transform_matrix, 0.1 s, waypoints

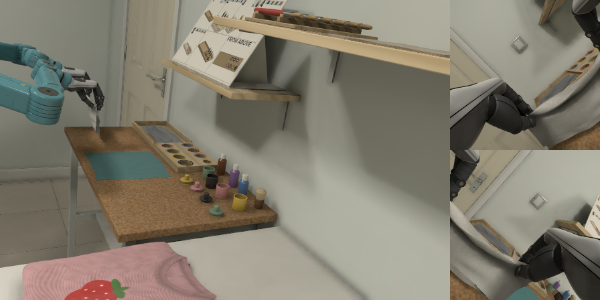R 557 -91 159, 48 0 -88, 88 0 48, 0, tips 15 37 125, 19 50 125, 5 48 126. L 557 100 160, 48 -1 -88, -88 0 -48, 0, tips 15 -36 125, 21 -50 125, 4 -50 126. Base. Camera 209 -1624 563, 49 81 -32, 87 -47 15
right matrix: -0.003 0.877 0.481 0.557 1.000 0.002 0.003 -0.091 0.002 0.481 -0.877 0.159; gripper: 0.000; thumb: 0.015 0.037 0.125; index: 0.019 0.050 0.125; middle: 0.005 0.048 0.126
left matrix: -0.003 -0.877 0.481 0.557 -1.000 0.001 -0.005 0.100 0.004 -0.481 -0.877 0.160; gripper: 0.000; thumb: 0.015 -0.036 0.125; index: 0.021 -0.050 0.125; middle: 0.004 -0.050 0.126
base: 0.000 0.000 0.000

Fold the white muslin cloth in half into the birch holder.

right matrix: -0.003 0.880 0.476 0.560 1.000 0.003 0.001 -0.091 0.000 0.476 -0.880 0.164; thumb: 0.017 0.058 0.118; index: 0.020 0.038 0.121; middle: 0.005 0.042 0.122
left matrix: -0.004 -0.879 0.477 0.560 -1.000 0.002 -0.004 0.100 0.003 -0.477 -0.879 0.165; thumb: 0.017 -0.056 0.118; index: 0.020 -0.038 0.121; middle: 0.005 -0.044 0.122
base: 0.000 -0.001 0.000
